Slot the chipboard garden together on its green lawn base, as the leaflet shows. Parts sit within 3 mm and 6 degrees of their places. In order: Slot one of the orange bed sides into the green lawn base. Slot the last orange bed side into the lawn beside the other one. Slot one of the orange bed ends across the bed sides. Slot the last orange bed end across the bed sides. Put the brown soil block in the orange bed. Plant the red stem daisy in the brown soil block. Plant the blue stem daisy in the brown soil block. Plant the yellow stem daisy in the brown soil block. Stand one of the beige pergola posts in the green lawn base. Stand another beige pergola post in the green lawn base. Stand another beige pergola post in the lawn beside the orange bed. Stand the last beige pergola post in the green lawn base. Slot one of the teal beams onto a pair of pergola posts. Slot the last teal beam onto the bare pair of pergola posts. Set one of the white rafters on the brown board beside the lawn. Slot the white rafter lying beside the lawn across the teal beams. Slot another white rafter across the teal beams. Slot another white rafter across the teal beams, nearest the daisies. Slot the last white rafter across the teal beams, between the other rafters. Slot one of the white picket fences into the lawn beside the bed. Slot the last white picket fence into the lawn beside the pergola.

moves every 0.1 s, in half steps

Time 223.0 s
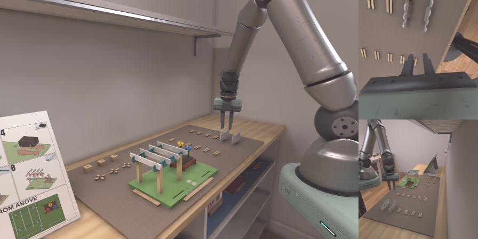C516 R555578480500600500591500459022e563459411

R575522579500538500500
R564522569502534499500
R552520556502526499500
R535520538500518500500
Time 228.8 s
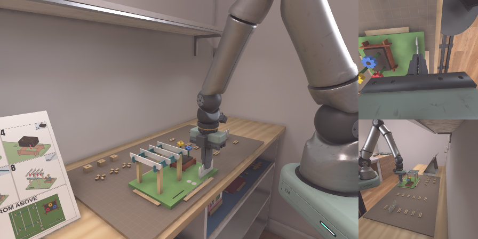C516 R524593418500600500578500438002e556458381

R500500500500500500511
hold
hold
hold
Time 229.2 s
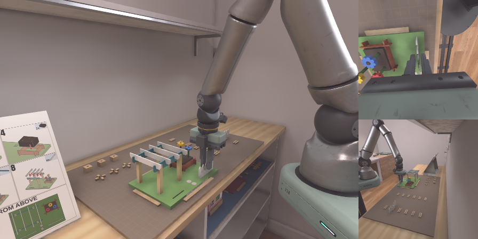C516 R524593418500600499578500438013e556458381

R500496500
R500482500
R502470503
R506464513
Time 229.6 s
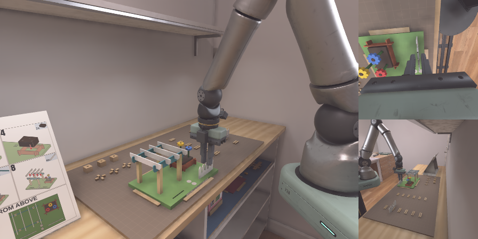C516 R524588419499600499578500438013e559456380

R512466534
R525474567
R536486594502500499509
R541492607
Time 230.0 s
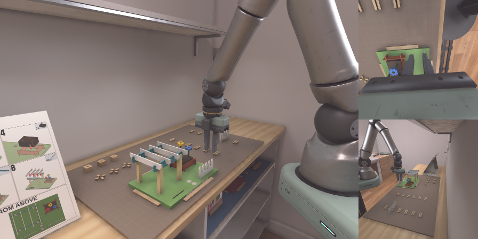C516 R530583435500600500578500438022e562454385

R544496613
R545498615
R544500613
R542500612
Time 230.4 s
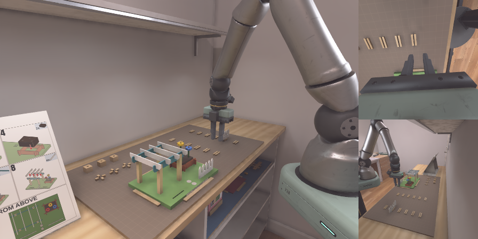C516 R540583460500600500578500438022e559458399

R542502615500502500500
R542502615
R544504613
R542504612
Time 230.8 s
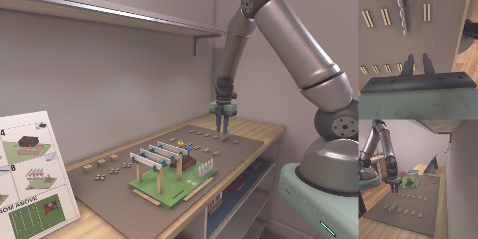C516 R550583485500600499578500437022e555465415

R540506606
R536506591
R527506570
R515510542
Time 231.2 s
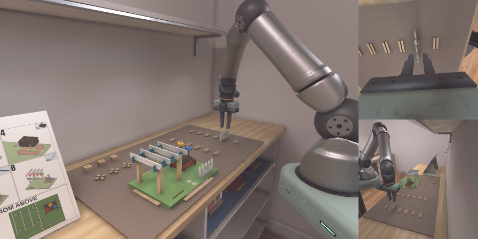C516 R557585503500600499578500437022e556472429

R506510521
hold
hold
hold
R502518499
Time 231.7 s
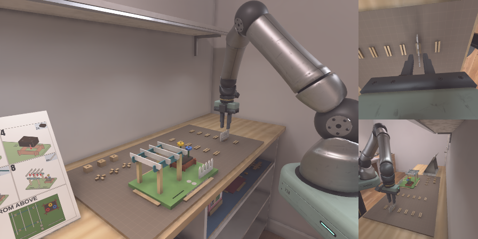C516 R557586505500600500578500437022e556474432

R502534499
R502536499
R500528500
R500516500
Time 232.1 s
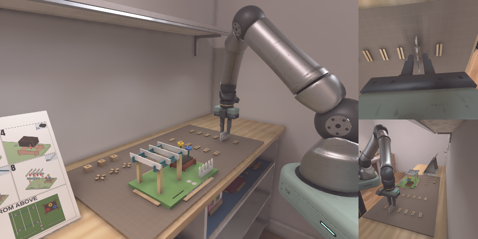C516 R557593505500600500578500437022e554477434

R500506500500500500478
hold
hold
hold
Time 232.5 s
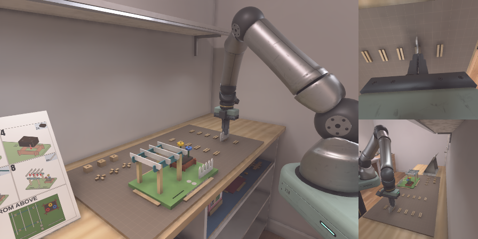C516 R557593505500600500578500437002e554477435

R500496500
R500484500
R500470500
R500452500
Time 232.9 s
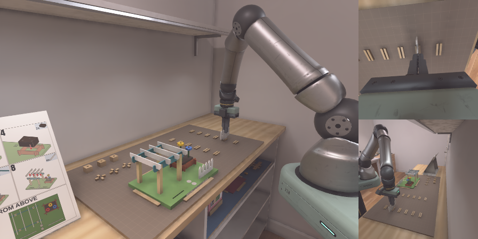C516 R557590505500600500578500437002e555476433

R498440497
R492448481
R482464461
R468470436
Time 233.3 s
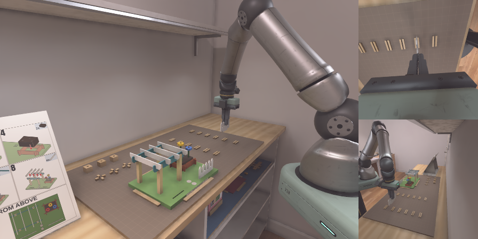C516 R555579500500600500578500437003e557469426

R457466414
R453464402
R452466403
R452468403
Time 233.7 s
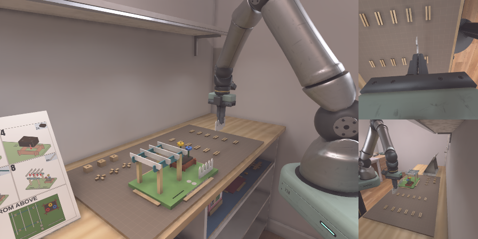C516 R545572480500600500578500437002e559460408

R452468400
R451468399
R452470400
R452474400
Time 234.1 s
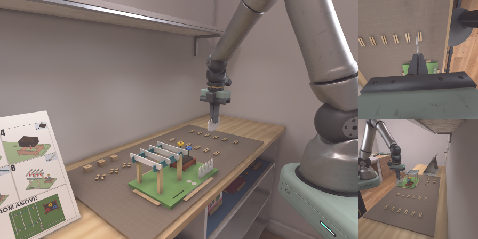C516 R534565458500600500578500437002e568453393

R451474399
R449476400
R451480399
R448484398
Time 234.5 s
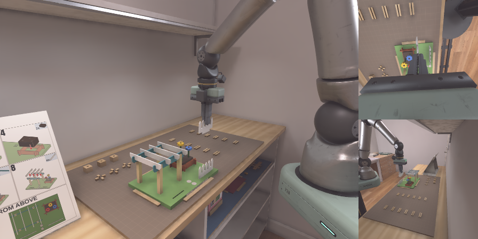C516 R524560436500600500578500437002e577449385

R449486397500500500500
R449490397
R449496397
R448506398
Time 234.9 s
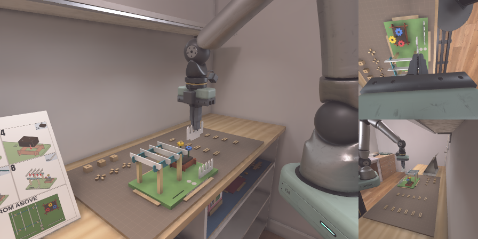C516 R512558413500600500578500437002e580448380

R451518399
R454538406
R458560418
R472584445
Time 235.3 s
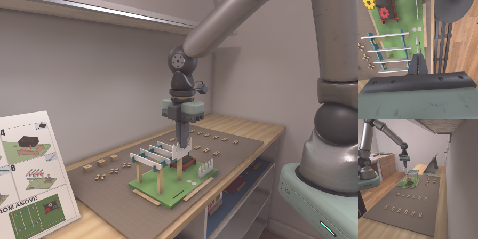C516 R502566393500600500578500437002e570451372

R486598473
R495592491
R500576500
R501550502
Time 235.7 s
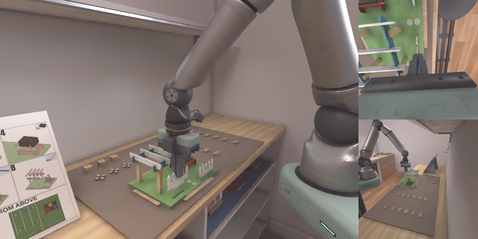C516 R500585389500600500578500437002e556459367

R500530500
R500514500
hold
hold
R502500499
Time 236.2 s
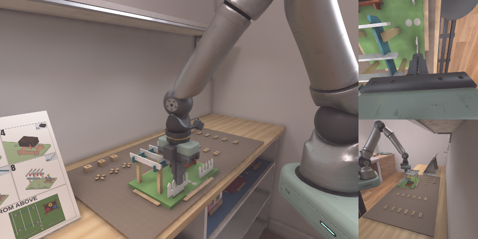C516 R500589389500600500578500437002e553460367

R502502499500498500500
R502508499
R500516500
R500518500
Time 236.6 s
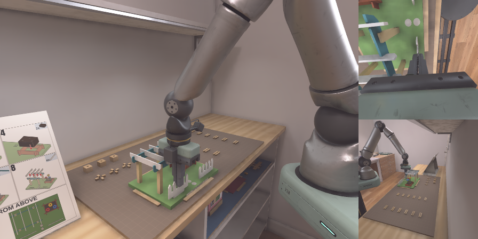C516 R501591389500600500578500438002e552461367

R500518500
hold
hold
R500500500
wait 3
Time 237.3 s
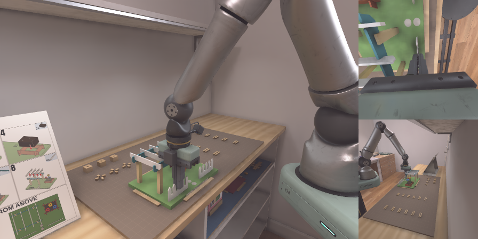C516 R501593389500600500578500438002e551462367

R500500500500500500511
hold
hold
R500492500
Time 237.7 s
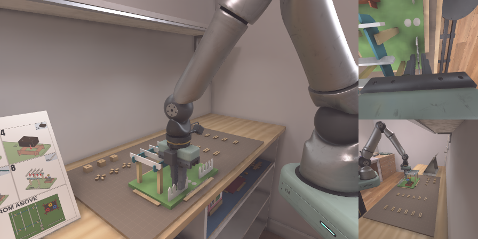C516 R501593389500600500578500438013e551462367

R500478500
R500450500
R500426500
R503416500
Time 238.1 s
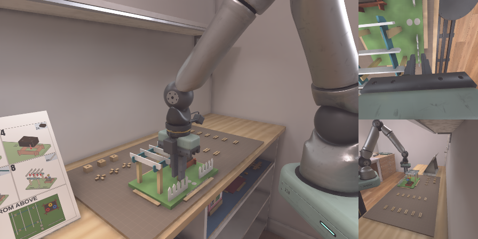C516 R501582389500600500578500438013e559457368

R501420502
R492438506
R482462516500500500507
R463484537
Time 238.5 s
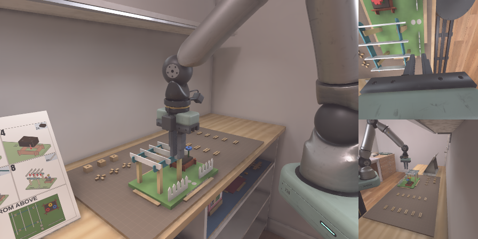C516 R499569390499600500578500438020e567453370

R445494559
R430502573
R427504575500502500500
R435506566
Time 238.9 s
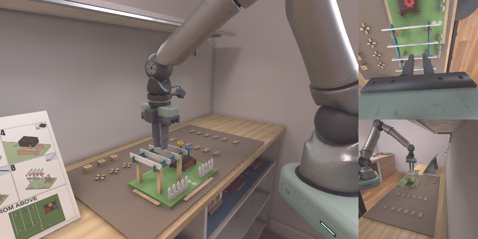C516 R485568405500600500578500437020e553460372

R448508554
R466508534
R481510518
R494508505
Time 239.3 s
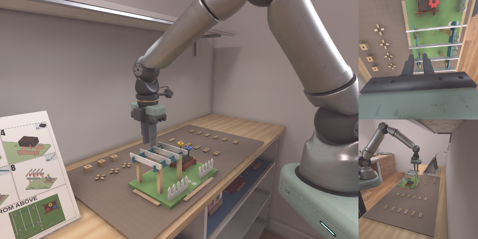C516 R477570413500600500578500437020e545465376

R500504503
hold
R500500500
hold
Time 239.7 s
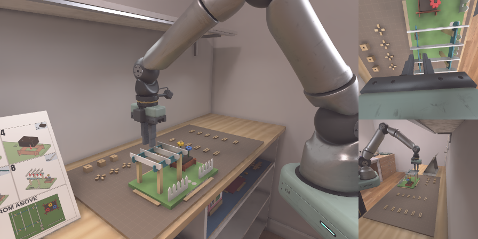C516 R477571414500600500578500437020e544465376

R500490500
R502478499500500500540
R510462490500500500540
R521450478500500500540
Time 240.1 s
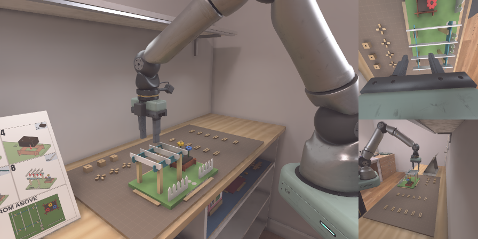C516 R478564412499600500578500437060e547463375

R535436467500500500531
R543426461
R540430463
R532442470
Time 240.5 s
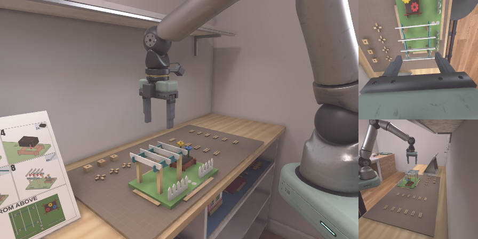C516 R486549404499600500578501437080e562455374

R522460480
R516478488
R507492492
hold
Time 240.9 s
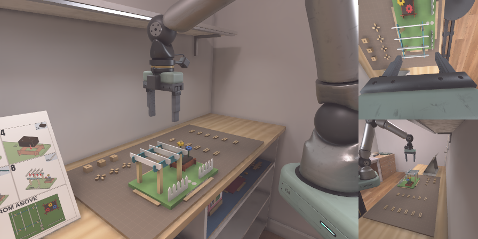C516 R489545402499600500578500437080e569452374

R500500500
hold
hold
hold
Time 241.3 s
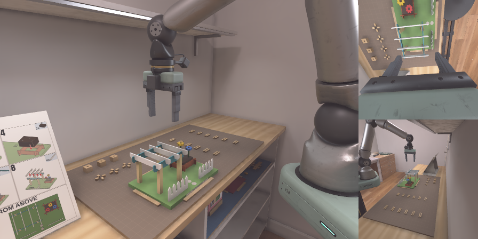C516 R489545402500600500578500437080e569452374

hold
hold
hold
hold
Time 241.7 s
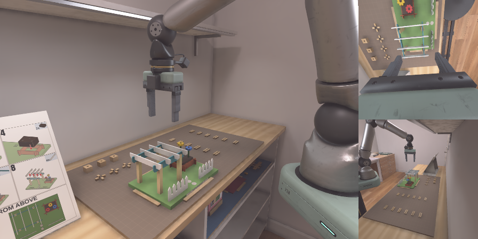C516 R489545402500600500578500437080e569452374

done
